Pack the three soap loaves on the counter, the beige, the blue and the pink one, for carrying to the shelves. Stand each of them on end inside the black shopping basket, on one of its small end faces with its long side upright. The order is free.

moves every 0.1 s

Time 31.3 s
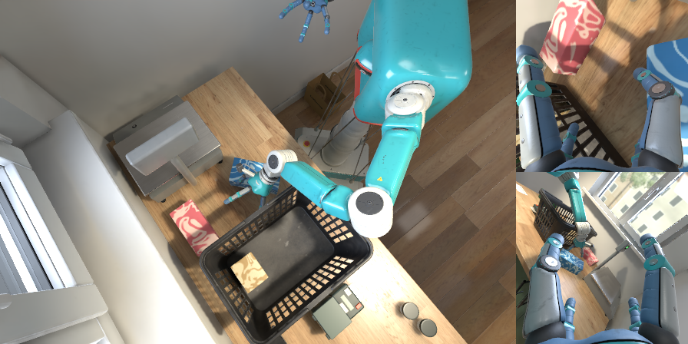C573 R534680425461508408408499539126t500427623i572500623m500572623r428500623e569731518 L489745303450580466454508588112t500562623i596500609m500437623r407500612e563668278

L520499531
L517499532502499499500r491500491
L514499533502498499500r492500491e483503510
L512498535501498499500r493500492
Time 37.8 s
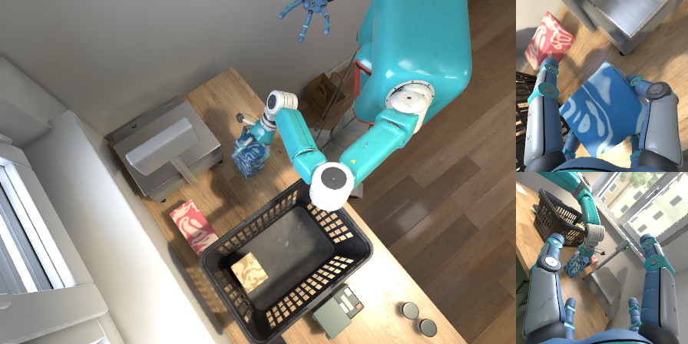C573 R533680425461508408408499539126t500427623i572500623m500572623r428500623e569731518 L492731342457584468441501581083t500551623i579500621m500455623r424500622e542670294

L501473497
L503469494
L504461490
L504455486e517478491
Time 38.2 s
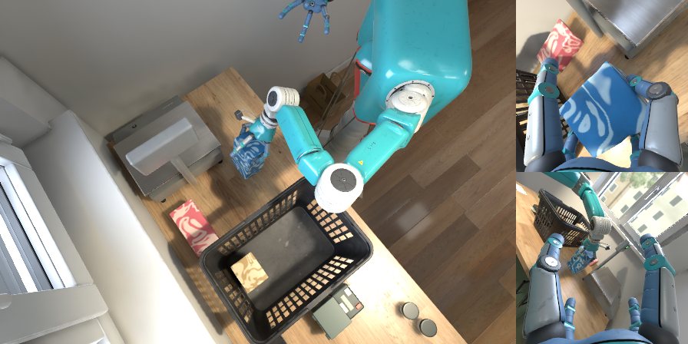C573 R533680425461508408408499539126t500427623i572500623m500572623r428500623e569731518 L492720339456584468441500581083t500551623i579500621m500455623r424500622e546665291

L504449482e522477488
L506446479499500501500e524478488
L506444476499500502500e525481488
L507446475e525484489
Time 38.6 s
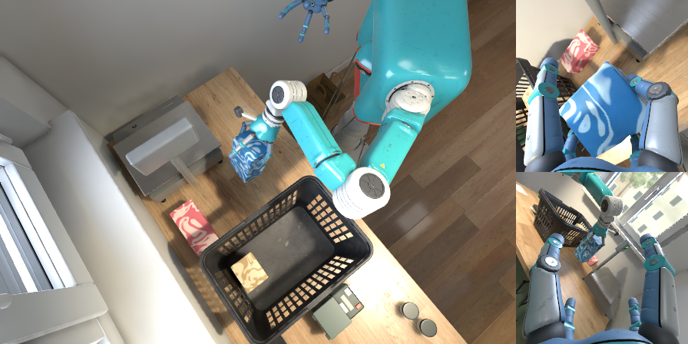C573 R533680425461508408408499539126t500427623i572500623m500572623r428500623e569731518 L494699330455583468441500581083t500551623i579500621m500455623r424500622e556656286

L507447474499500502500e525486490
L508448473
L509449470499499502500
L511452468
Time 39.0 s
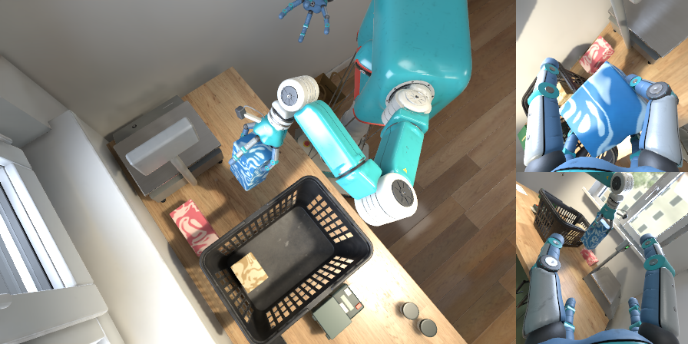C573 R533680425461508408408499539126t500427623i572500623m500572623r428500623e569731518 L496679317454582467441500581083t500551623i579500621m500455623r424500622e567651281

L512455464499500502500
L514460462498500502500
L517466457
L519472455
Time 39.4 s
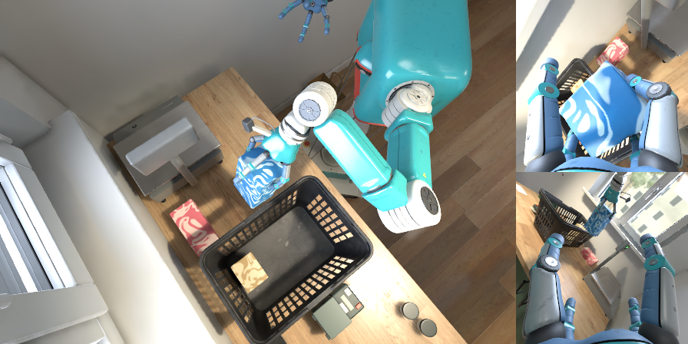C573 R533680425461508408408499539126t500427623i572500623m500572623r428500623e569731518 L501664300453581466441500581083t500551623i579500621m500455623r424500622e578650277

L521479452499500502500
L522486451
L523493451498499502500
L523499451498499502500
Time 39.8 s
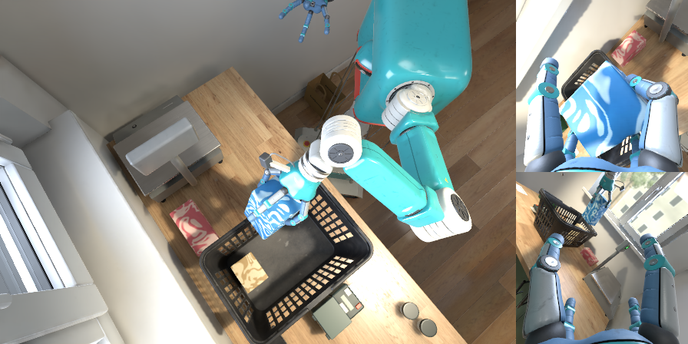C573 R533680425461508408408499539126t500427623i572500623m500572623r428500623e569731518 L510659279452580464441500581083t500551623i579500621m500455623r424500622e593652274

L523504451e538509497
L523507453499500502500e535512498
L522508459
L519507466
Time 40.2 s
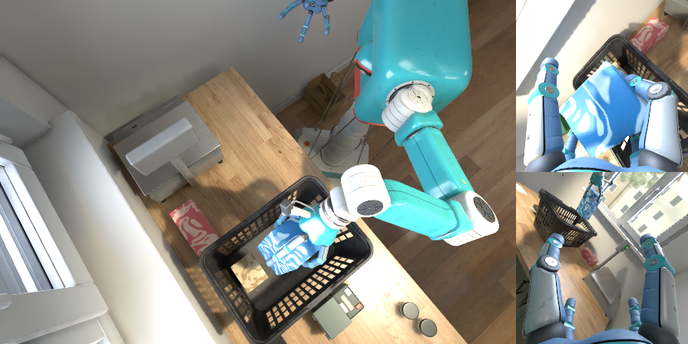C573 R534680424461508408408499539126t500427623i572500623m500572623r428500623e569731518 L519664258450579463441500580083t500551623i579500621m500455623r424500622e608656273

L514504475
L510501483499500501500
L506498492
hold
